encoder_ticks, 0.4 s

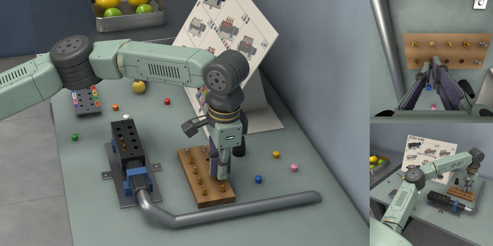R joints -18 104 84 63 80 102 132, 834 -160 45, 0 1 -100, -2 100 1, 5. Torso joints 583. Camera 521 -1103 905, 19 78 -60, 97 -24 0
1848,3232,3004,2763,2961,3206,3551,5,583

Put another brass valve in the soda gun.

1806,3278,2965,2802,2923,3250,3537,0,583
